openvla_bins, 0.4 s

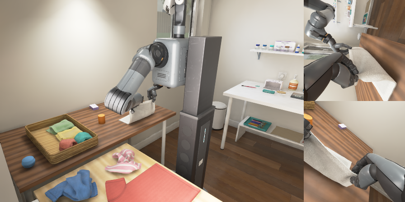R 4 -4 1456, 3 95 30, -72 -19 67, 1, tips 16 39 122, 24 56 124, 6 58 124, -13 52 121. L -138 40 1318, -40 45 80, -75 34 -57, 0, tips 16 -42 122, 24 -57 124, 6 -57 124, -13 -53 120. Base. Camera 1378, 2 -93 -36

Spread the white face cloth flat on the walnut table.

108 127 142 112 127 109 0 128 128 128 128 128 128 128 128 128 128 128 128 117 131 138 95 132 105 0 128 128 128 128 128 128 128 128 128 128 128 128 128 128 128
